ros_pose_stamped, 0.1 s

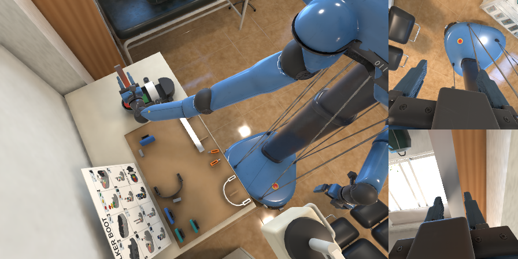R 316 -844 205, -40 -92 0, 92 -40 0, 40. L 165 216 104, 0 0 -100, 0 -100 0, 94. Base. Camera 563 -198 1121, -26 -22 -94, -63 78 -1
right_pose: {position: {x: 0.3157, y: -0.8441, z: 0.2054}, orientation: {x: 0.592, y: 0.388, z: -0.590, w: 0.389}}
right_gripper: {position: 0.0401}
left_pose: {position: {x: 0.1653, y: 0.2159, z: 0.1044}, orientation: {x: 1.000, y: 0.000, z: 0.000, w: 0.000}}
left_gripper: {position: 0.0940}
base: {forward: 0.0000, left: 0.0000, turn_left: 0.000}

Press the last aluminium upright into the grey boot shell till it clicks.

right_pose: {position: {x: 0.3229, y: -0.8276, z: 0.2231}, orientation: {x: 0.592, y: 0.389, z: -0.590, w: 0.388}}
left_pose: {position: {x: 0.1655, y: 0.2157, z: 0.1045}, orientation: {x: 1.000, y: 0.000, z: 0.000, w: 0.000}}
base: {forward: 0.0001, left: 0.0000, turn_left: 0.000}
